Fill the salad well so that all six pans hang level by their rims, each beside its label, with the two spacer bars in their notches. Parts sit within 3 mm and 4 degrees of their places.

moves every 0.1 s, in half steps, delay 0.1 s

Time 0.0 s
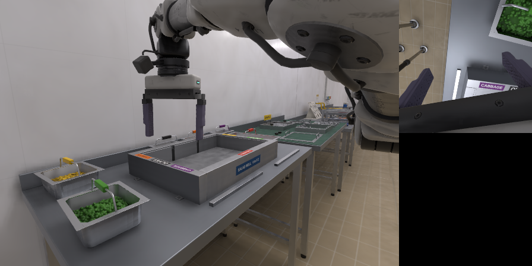C509 R483522361497600499405498531110e522483283

hold
B498497500
B494490500
B489481500
B484472500
B480465500
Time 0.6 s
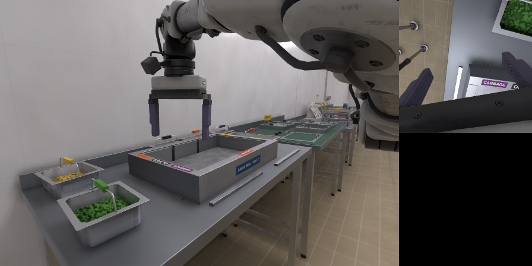C509 R487522364497600499405498531110e525483285

B478462500
B479463500
B481468500
B486476500
B491486500
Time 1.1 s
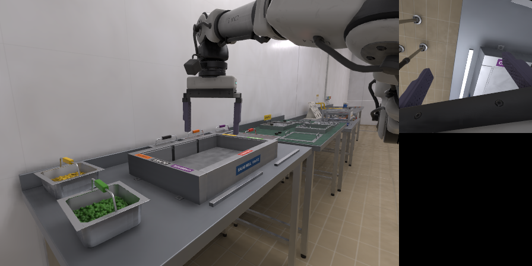C509 R505522374497600499405498532110e543483295

hold
hold
hold
hold
hold
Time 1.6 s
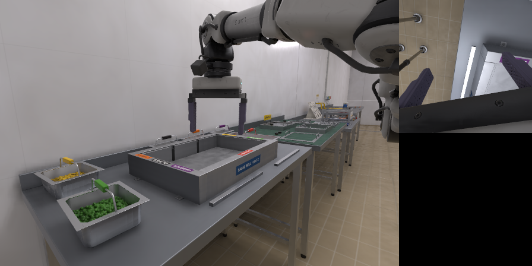C509 R507522375497600499405498531110e547483296

hold
hold
R507510513501504501460
R518520528501508501460
R531536549502514504460
R540548566503520506500
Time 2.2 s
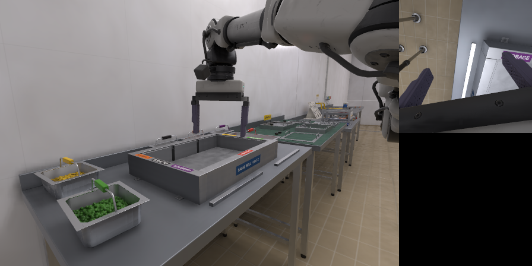C509 R510525379497600500406497535108e546484297

R549558579504524507460
R553562584506524506460e460524539
R553564586506526506460e457526545
R553564586506526506469e456524552
R551570582507524507500e459526555
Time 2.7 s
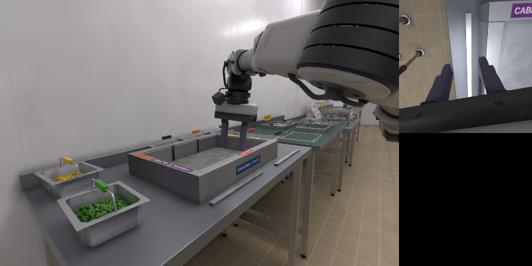C509 R522540399491600504416490553035e538488305

R547576575506522506500e459532552
R537586560504518504500
R527590545503514503500
R515584525504508501500
R507570513
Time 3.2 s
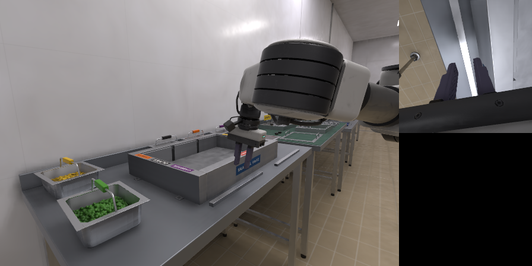C509 R532560414489599509426485565026e528496319

R502548504
R501530501
R500514500
hold
hold
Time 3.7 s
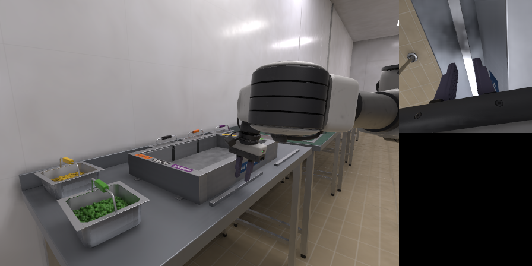C509 R533569415489599511426484566026e526501320

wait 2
R494504503
R492510506499500501500
R490522507
R496532504
R497532503
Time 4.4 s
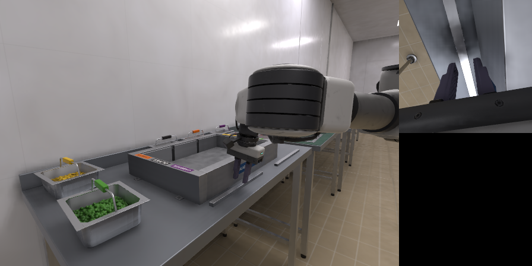C509 R531572416488599510426485566026e526502321

R499524501
R499514501
R500506500
hold
R500498500500500500474
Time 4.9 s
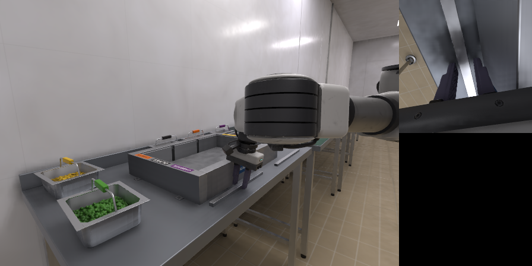C509 R531576417488599510426484566026e525505322

hold
R500500500
hold
hold
hold
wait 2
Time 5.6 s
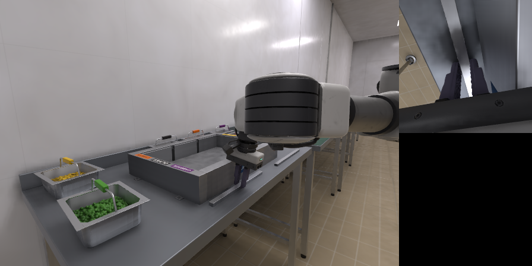C509 R531576417488599510426484566015e525505322

R500484500
R500462500
R501430499
R504408498
R504394501500504500500
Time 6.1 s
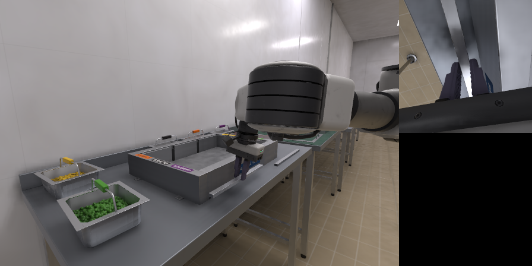C509 R531567416488599510426484566015e526501321

R504396507500506500500
R502414524501514499500
R500436544500524497500
R495460569497538497500
R495478589497548497500e471508588
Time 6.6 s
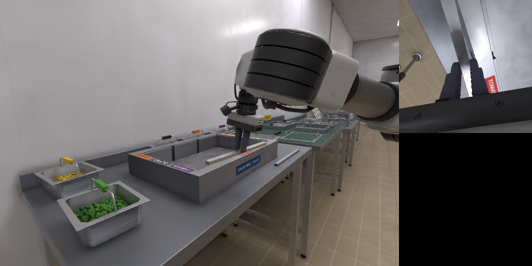C509 R531546422491599512435485575015e527491324

R494490602497554497500
R491496608499558499500
R491498611499560499500
R491498611499560499500
R493498609497560500500
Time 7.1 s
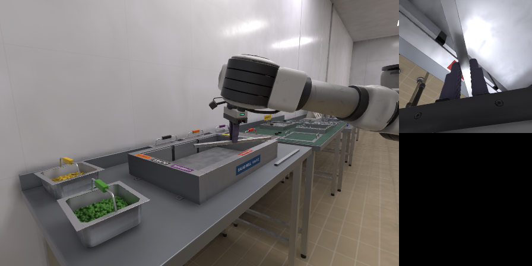C509 R529544448499599511478489597015e521493349

R491498608497560500500
R490496609497560500500
R490496609497560500500
R490498606496558502500
R490498601497556503500
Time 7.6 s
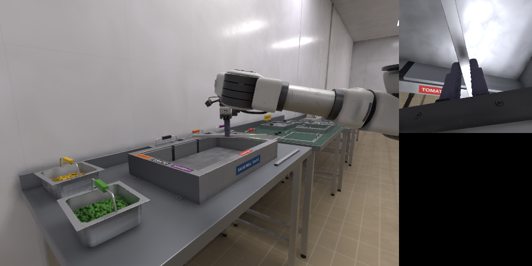C509 R527544475505600507529492595015e523496378

R491500588499548501500
R492504575500540503500
R493518554500530503500
R494528538500522503500
R495532520
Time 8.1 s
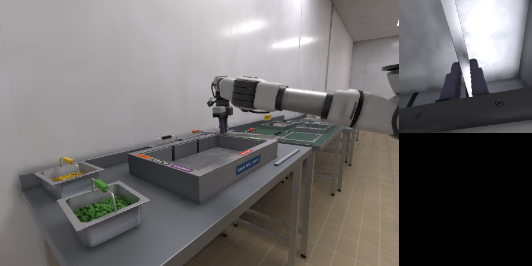C509 R526546493506600503561494579015e533497402

R497524509500504500500
R497512500
hold
hold
hold
R500506500
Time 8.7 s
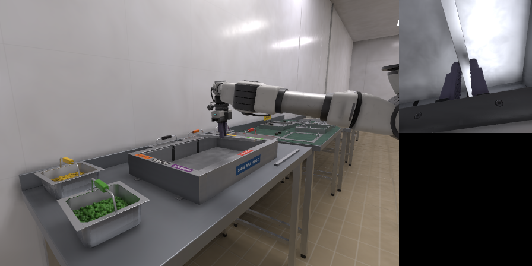C509 R525550495506600503564494577015e534500405

R499514499
R499518499
R499516499
R499512499
R497510500
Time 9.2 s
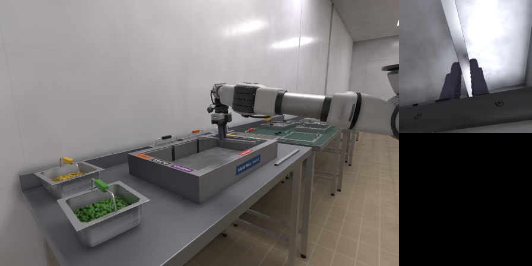C509 R525554495506600503564494577015e534502404

R494506506
R490506510
R493508507503500503500
R497510503504500504500
R500508497
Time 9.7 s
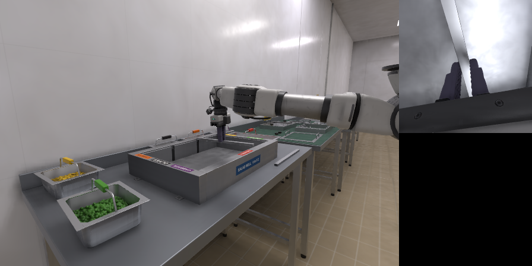C509 R524556496504600504564494577015e534503404

R501504493
R500504492
R497504492499500499500
R496508490496502499500
R494508489496504499500
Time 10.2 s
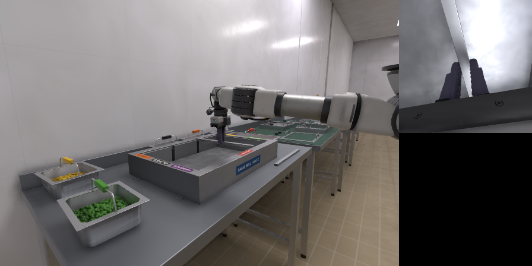C509 R523557495504600504564494577015e533503403

R494508489496504499500
R493508487499504499500
R494508489500504500500
R494508489500502503500
R498510493
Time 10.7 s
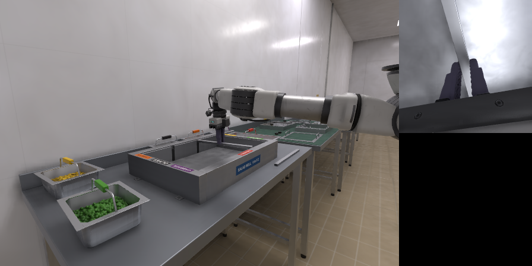C509 R522558494505600505566493574015e532504402

R503512497497500503500
hold
hold
hold
R501504496499500499500
hold
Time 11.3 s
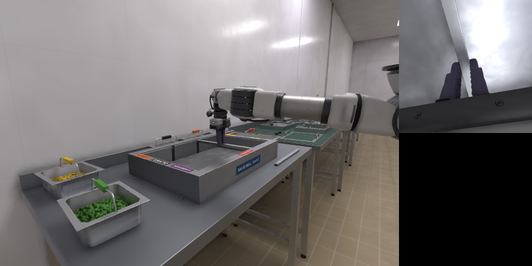C509 R522559494503600505566494575015e532504401

hold
R500502497499500499517
hold
R500500497
hold
R501500499
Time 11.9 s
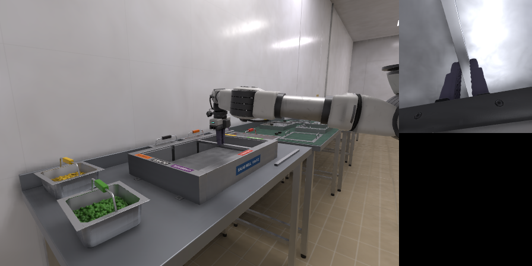C509 R522559494503600505566494575029e532504401

hold
hold
hold
hold
R503482500500498500500
R508466500500494503500
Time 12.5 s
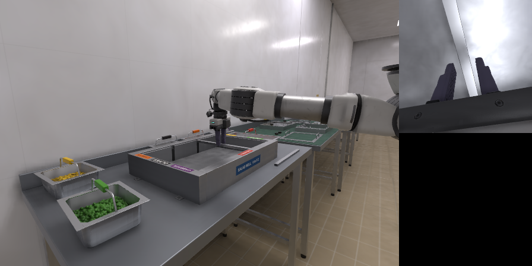C509 R522559494504600505566494575032e532504401

R526460502503486506500
R545470505506476508500
R568484510507464513500e500484497
R588494512508454518500e506484503
R602500515508446521500
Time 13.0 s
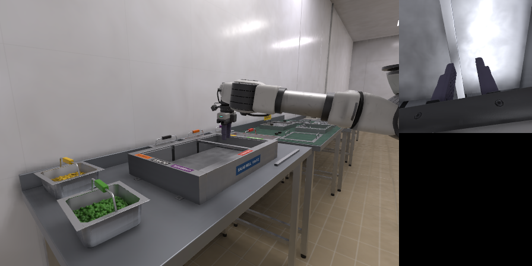C509 R533552495495600508551495586032e532499400

R606500513508442524500
R608502512505442524500
R609502510502442524500
R609500510499442524500
R611500509496440524500
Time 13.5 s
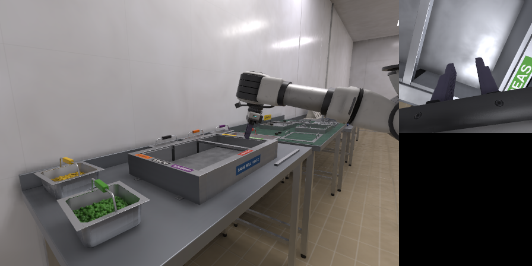C509 R557552498473596505510497599032e540493410

R611498509495440526500
R613500506494442524500e618488588
R613500503489442523500e633484580
R613500503488442522500e647484571
R608508503488444519500e650500563
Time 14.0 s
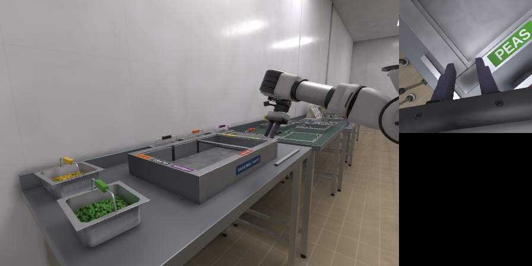C509 R587552499455586478456500590032e574489435

R601522505488450516500e641528552
R582542504489460512500e616556541
R564560503489470509500e597568529
R538570501493480504500e566560518
R521568501497490503500e537552510
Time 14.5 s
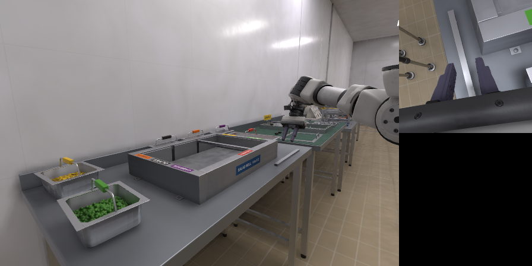C509 R608561500457577453427501569032e602501444

R507552501e514534505
R501532501500500500500
R500514500
hold
hold
